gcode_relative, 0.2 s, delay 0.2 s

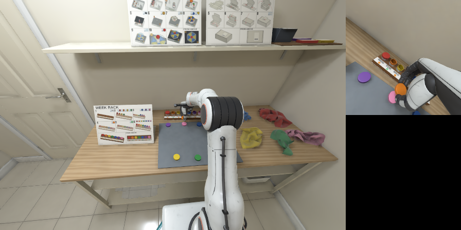R 787 -14 95, 0 0 -100, 100 2 0, 37, tips 21 35 177, 34 92 178, 9 93 178, -14 60 79, -31 59 72. Base. Camera 28 149 736, 77 -7 -63, -9 -100 0

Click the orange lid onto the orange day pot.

G91 G1 X35.5 Y24.8 Z7.9 A0.1 B0.0 C-3.5 S21.5
